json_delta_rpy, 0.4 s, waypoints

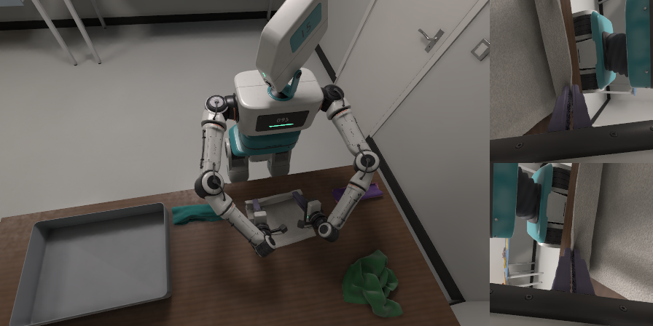R 343 -115 854, -84 10 -53, 53 1 -85, 4. L 336 79 854, -84 -12 -53, -53 -1 85, 5. Base. Camera 718 -305 1888, -49 15 -86, 19 98 6

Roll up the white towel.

{"right": {"position": {"x": 20.6, "y": 1.1, "z": -5.0}, "rotation": {"roll": -0.1, "pitch": 0.0, "yaw": 0.0}, "grip": 0.01}, "left": {"position": {"x": 20.6, "y": 1.1, "z": -5.0}, "rotation": {"roll": 0.2, "pitch": 0.1, "yaw": -0.1}}, "base": {"forward": -0.5, "left": -0.1, "turn_left": 0.0}}
